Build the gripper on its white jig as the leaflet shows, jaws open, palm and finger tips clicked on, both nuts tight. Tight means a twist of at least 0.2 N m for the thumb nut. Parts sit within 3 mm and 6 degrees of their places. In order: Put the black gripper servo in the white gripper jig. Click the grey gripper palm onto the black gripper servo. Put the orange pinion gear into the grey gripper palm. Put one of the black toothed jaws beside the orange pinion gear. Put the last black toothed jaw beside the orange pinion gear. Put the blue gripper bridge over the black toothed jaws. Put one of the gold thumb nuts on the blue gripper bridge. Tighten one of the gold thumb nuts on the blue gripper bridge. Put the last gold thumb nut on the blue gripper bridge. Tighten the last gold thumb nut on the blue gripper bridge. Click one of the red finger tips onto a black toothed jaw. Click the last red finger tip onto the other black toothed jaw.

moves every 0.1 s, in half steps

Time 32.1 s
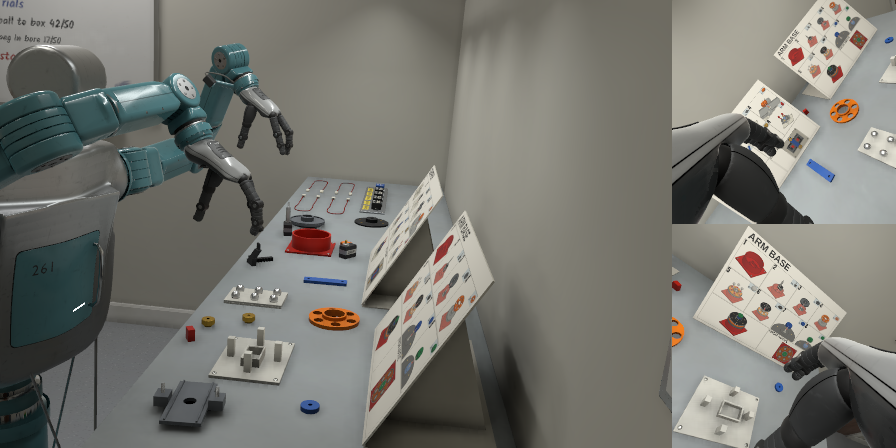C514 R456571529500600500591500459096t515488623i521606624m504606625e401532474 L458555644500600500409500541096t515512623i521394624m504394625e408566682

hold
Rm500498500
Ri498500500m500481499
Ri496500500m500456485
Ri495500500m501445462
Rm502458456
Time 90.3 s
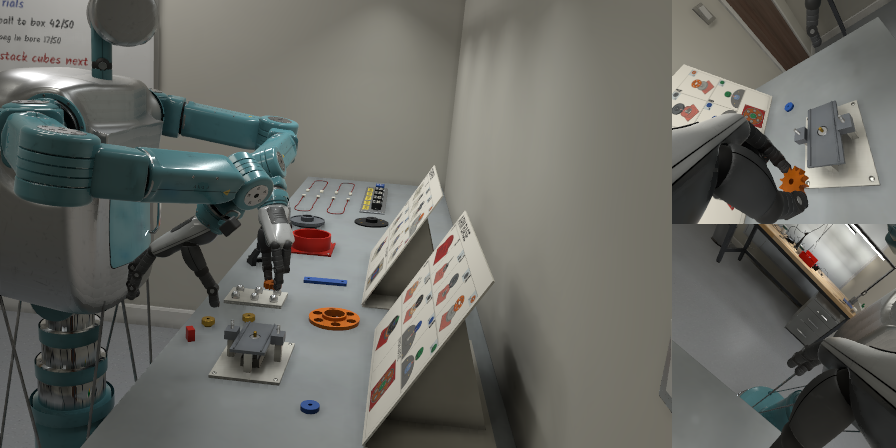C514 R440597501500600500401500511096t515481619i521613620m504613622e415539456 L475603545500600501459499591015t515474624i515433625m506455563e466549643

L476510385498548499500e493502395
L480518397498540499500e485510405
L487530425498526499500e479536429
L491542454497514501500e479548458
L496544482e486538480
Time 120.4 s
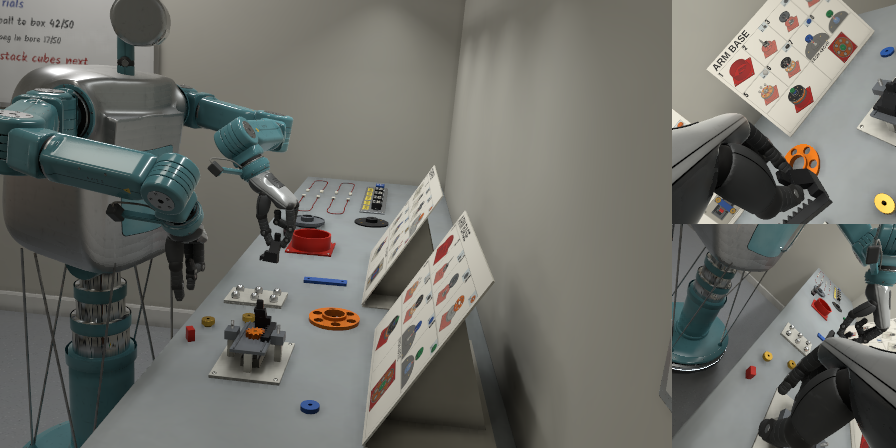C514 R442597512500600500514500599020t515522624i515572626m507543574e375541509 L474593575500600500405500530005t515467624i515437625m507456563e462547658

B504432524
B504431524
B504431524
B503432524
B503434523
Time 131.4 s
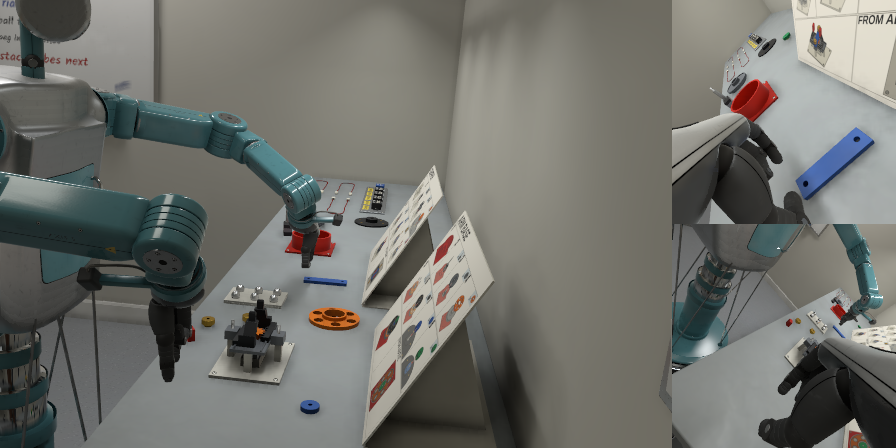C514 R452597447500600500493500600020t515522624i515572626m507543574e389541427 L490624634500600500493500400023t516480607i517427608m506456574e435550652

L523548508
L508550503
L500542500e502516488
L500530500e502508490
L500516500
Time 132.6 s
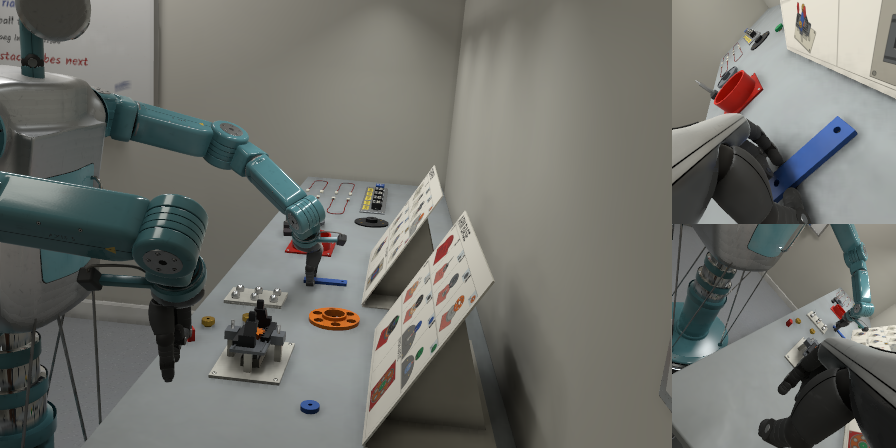C514 R452597447500600500493500600020t515522624i515572626m507543574e389541427 L492634635500600500494500400017t517476607i517431608m506456574e436556647

Lt500498500i501505500
Lt500498500
Lt500498500i500505501
Lt500499500i499500500
Lt500499499i500501499
Lt500497498i501503498m500500497
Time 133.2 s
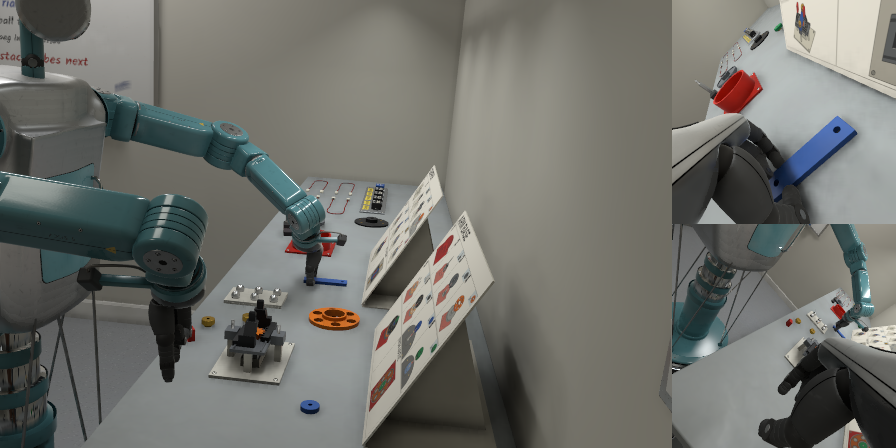C514 R452597447500600500493500600020t515522624i515572626m507543574e389541427 L492634635500600500494500400013t517474606i518435607m506456574e436556647

L500498500t500495498i501505498
L500472500m500500497
L500442500500502500500t500495498i501507498m500500497
L500414494500512500500m500500497
L499396485500524500500m500500497
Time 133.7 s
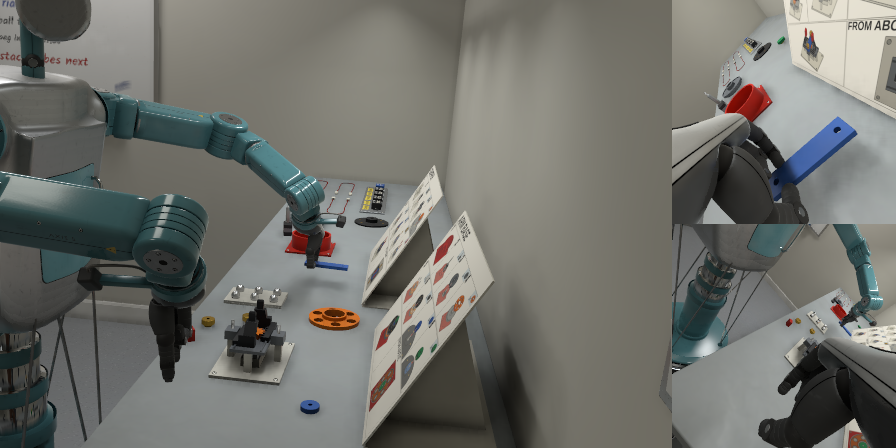C514 R452597447500600500493500600020t515522624i515572626m507543574e389541427 L492621634500600500487500401011t517472606i518435608m506456569e435551651

L496394469500542500500m500500497e488440534
L494406453500556500500e487442529
L491428431500568500500t500496498m500500497
L490450416499574502500
L489470407499578502500
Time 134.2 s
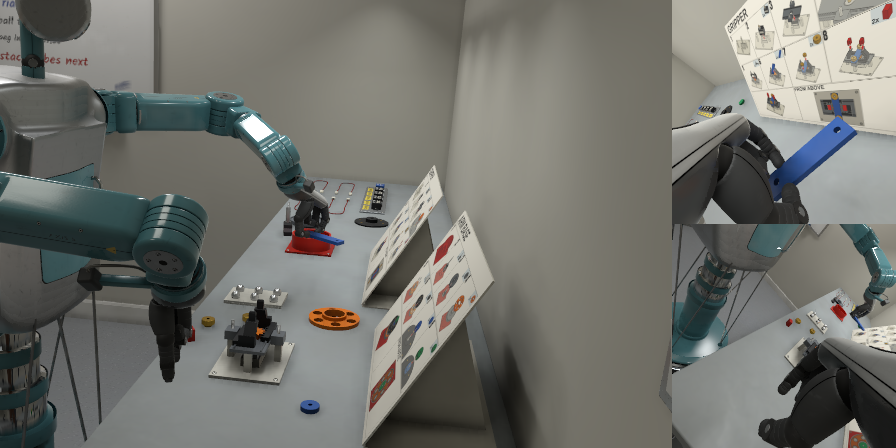C514 R452597447500600500493500600020t515522624i515572626m507543574e389541427 L490601617500600500435500424011t517472606i518435608m506456565e433538657

L488488402500580500500m500499498e501486498
L489496400500580500500e505490493
L489500400497580501500e505494491
L487502400497580501500e505498491
L487500400498582499500e510498484
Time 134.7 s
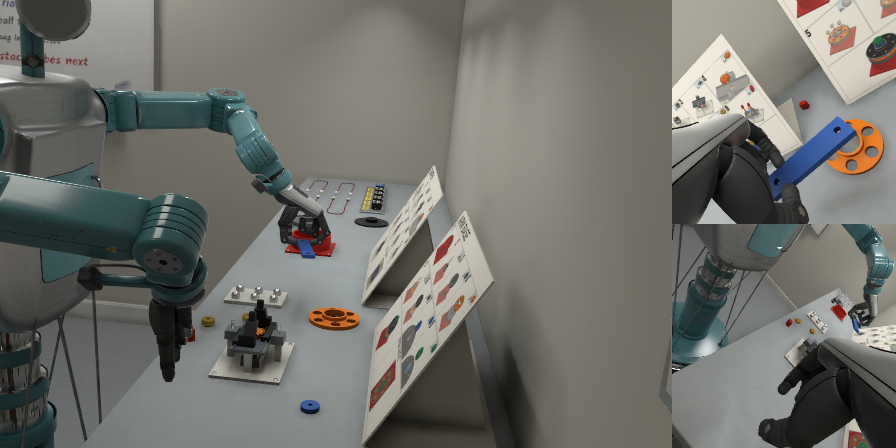C514 R452597447500600500493500600020t515522624i515572626m507543574e389541427 L487600591500600500401500488012t518472607i518435608m506455563e434536655

L489500400498582499500e511500481
L489500400498582499500e513500475
L489500400497580501500e515498469
L487502400497580501500e521500459
L490500399498580499500
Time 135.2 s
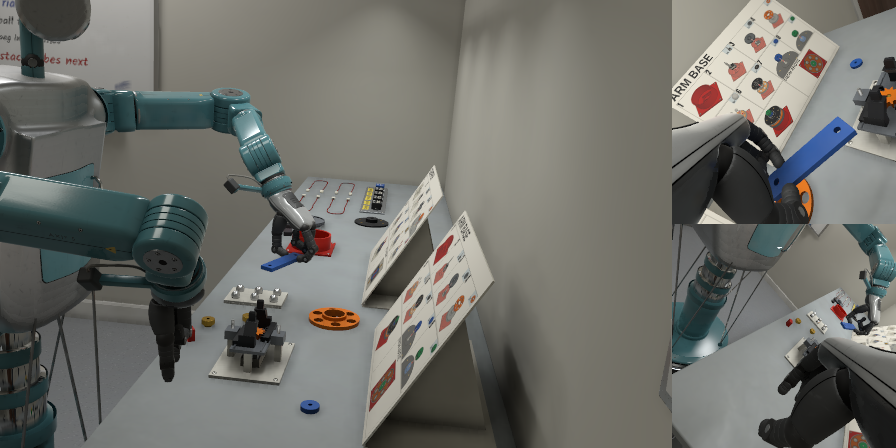C514 R452597447500600500493500600020t515522624i515572626m507543574e389541427 L483600564500600500420500560012t518472607i518435608m506455563e438535647

L491500401498582499500
L491498401497582501500
L489500400497580501500
L490504399498578499500
L491508401500576500500
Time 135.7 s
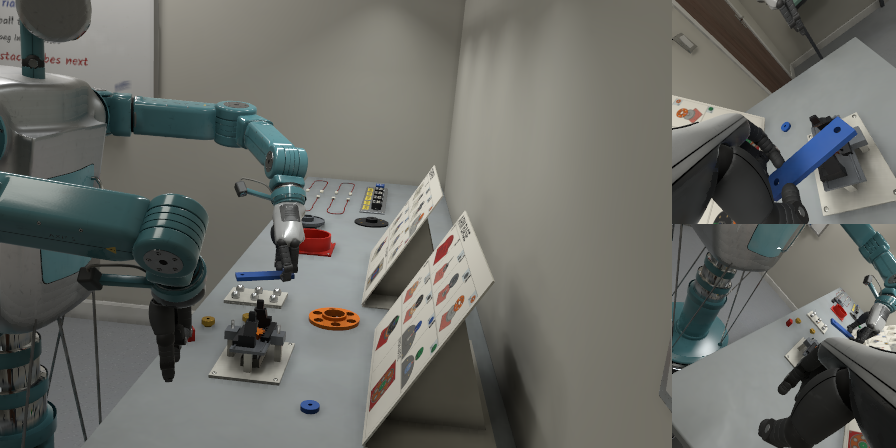C514 R452597447500600500493500600020t515522624i515572626m507543574e389541427 L481600538500600500480500598012t518472607i518435608m506455563e444541627

L490516411500564500500
L491526424499548497500
L494542453499528497500
L497552480
L499548496498502499500
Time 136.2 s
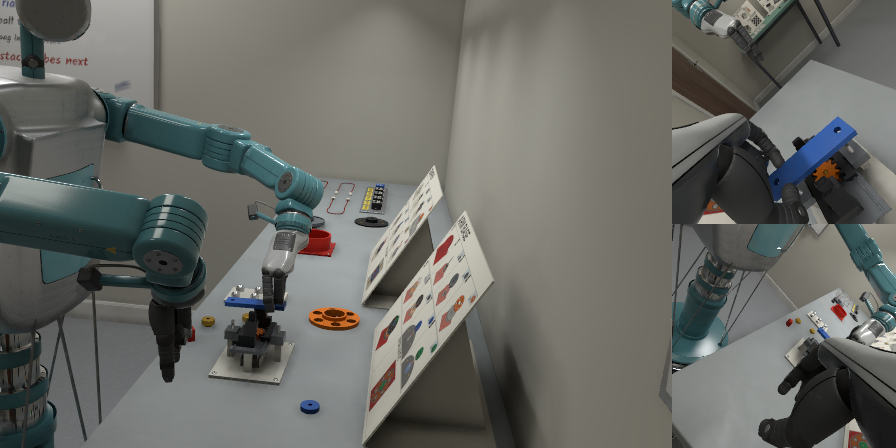C514 R452597447500600500493500600020t515522624i515572626m507543574e389541427 L479610524500600500511500599012t518472607i518435608m506455563e443552605

L501534498
L503518499
L500506500e501496496
hold
hold
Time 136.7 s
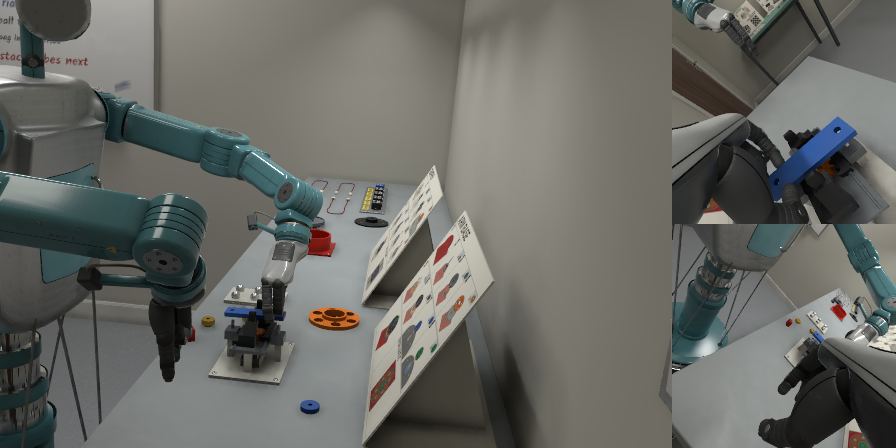C514 R452597447500600500493500600020t515522624i515572626m507543574e389541427 L479613524500600499511501599012t518472607i518435608m506455563e443554604

L500502500
L502504501502502501500
L502506501501502503500
L500508500501502504500
L500508500499502504500
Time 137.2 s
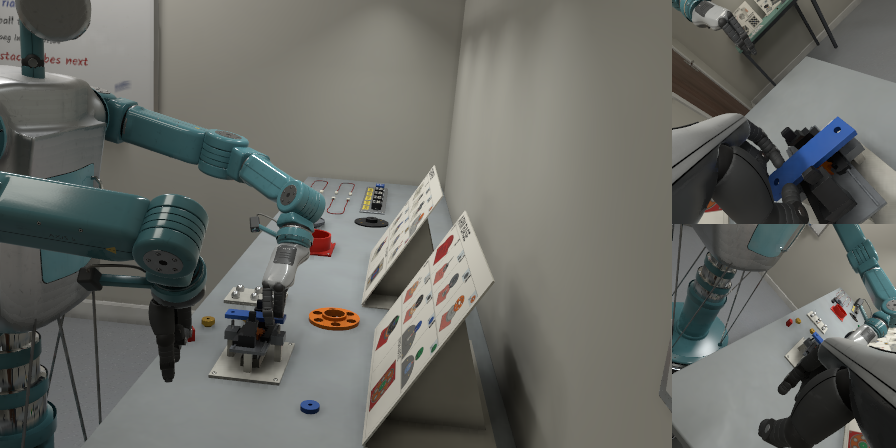C514 R452597447500600500493500600020t515522624i515572626m507543574e389541427 L479615524498600500512501599012t518472607i518435608m506455563e442555602

L503506499
L503506497499500502500
L499506496
L499506496
L501506498
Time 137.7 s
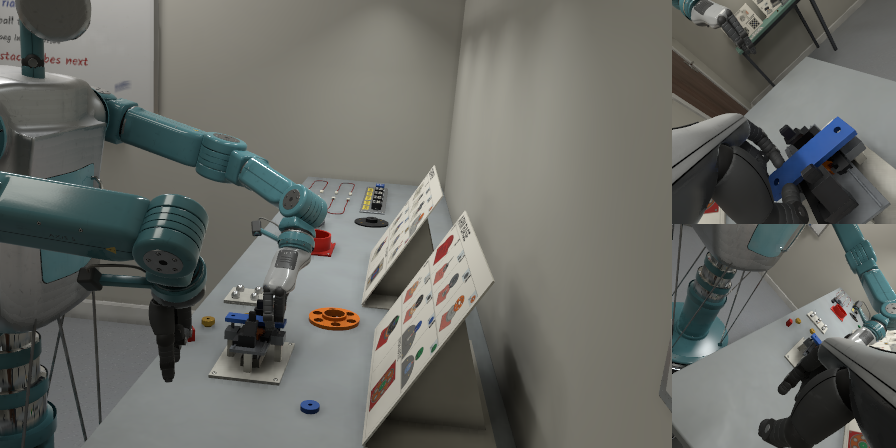C514 R452597447500600500493500600020t515522624i515572626m507543574e389541427 L479616523497600499512501599012t518472607i518435608m506455563e441556600

L500508500
L500510500
L500510500
L500510500
L500510500
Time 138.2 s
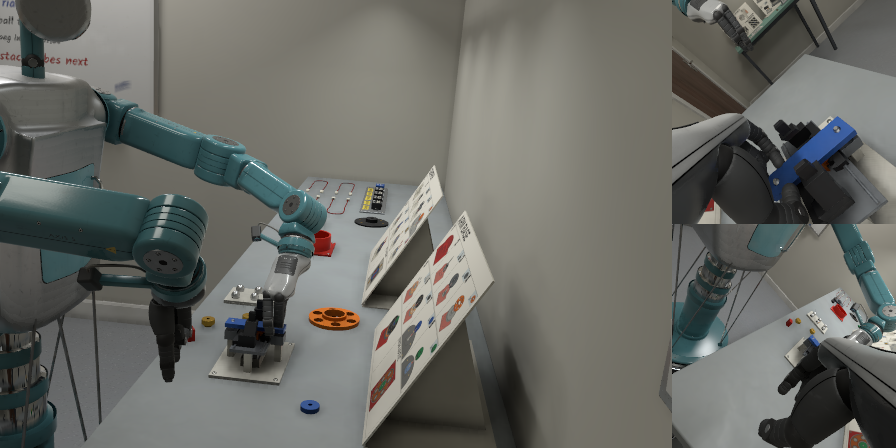C514 R452597447500600500493500600020t515522624i515572626m507543574e389541427 L479619523497600499512501599012t518472607i518435608m506455563e441557599

L500508500
L500508500
L500506500
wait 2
Rt500499500i500501500m500500501
Rt500492502i501510502m499501512
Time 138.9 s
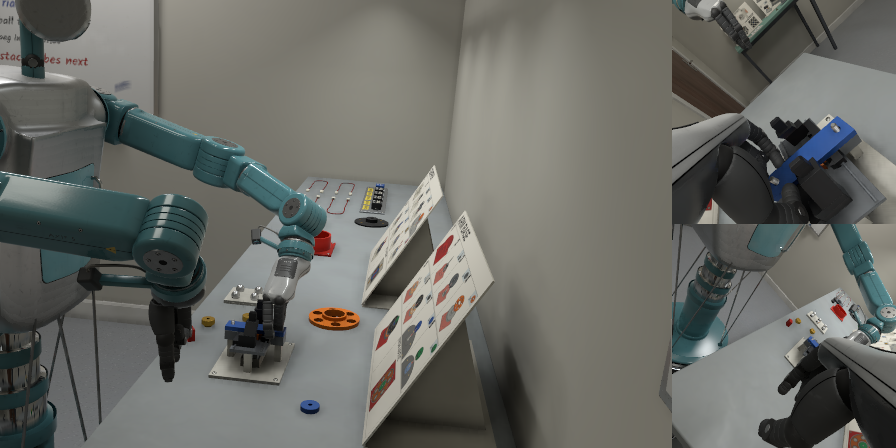C514 R452597447500600500493500600020t515522624i515572626m507543574e389541427 L479620523497600499512501599012t518472606i518435608m506455563e440558599

Rt500480502i503521502m498513534
Rt500471499i507528499m497541547
Rt501474497i506522497m499558537
Ri506513497m502545517
Rm503527502
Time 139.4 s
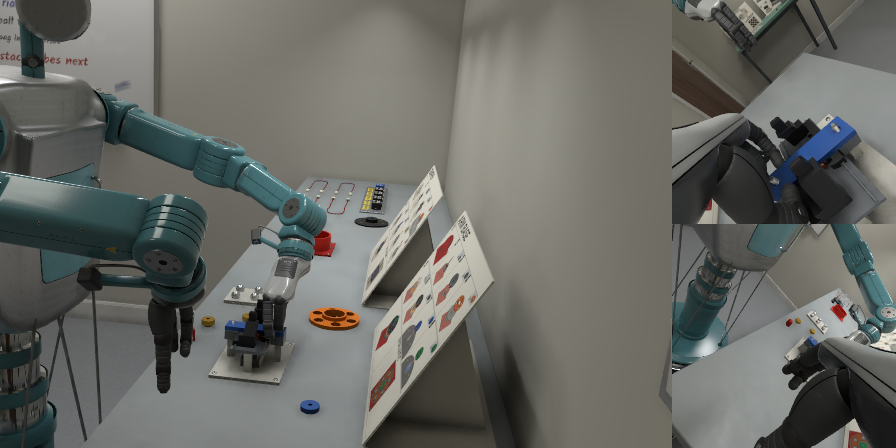C514 R452597447500600500493500600094t515490624i522603625m505595626e389541427 L479620523497600499512501599012t518472606i518435608m506455563e440558599

Rm502511499
hold
hold
Rt500509501i500495501m500493500 Lt500498499i501504498
Rt500515501i500490501m500487500 Lt500501500i500501500
